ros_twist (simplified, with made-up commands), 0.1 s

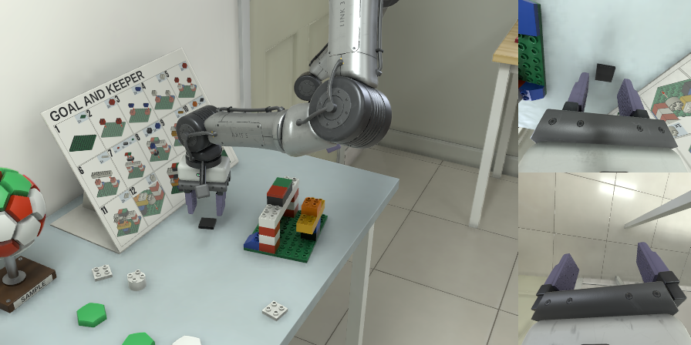R -101 -195 684, -37 36 -85, 37 90 22, 94. L 304 234 798, 0 0 -100, 95 -32 0, 48. Base. Camera 393 1302 1492, -16 -85 -50, -98 19 -1

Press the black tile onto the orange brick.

right_twist: {linear: {x: 0.000, y: 0.000, z: 0.000}, angular: {x: 0.00, y: 0.00, z: 0.00}}
right_gripper: {position: 0.094}
left_twist: {linear: {x: 0.000, y: 0.003, z: -0.054}, angular: {x: 0.00, y: 0.00, z: 0.00}}
left_gripper: {position: 0.048}
cmd_vel: {linear: {x: 0.000, y: 0.000}, angular: {z: 0.00}}
